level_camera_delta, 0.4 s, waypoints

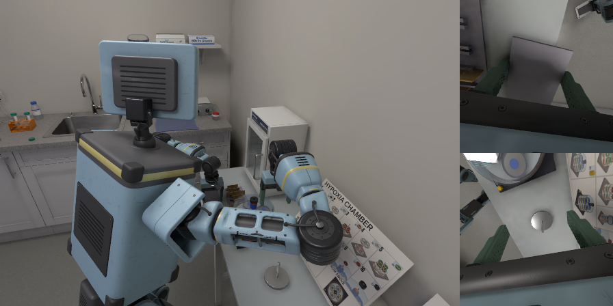R 177 586 705, -1 100 0, 99 0 16, 90. L -72 837 1009, 1 100 -2, -98 1 -19, 79. Base. Camera 850, 1 49 87, 100 -2 0

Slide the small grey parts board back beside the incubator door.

R500500500 L466501569502555499492 B500500500
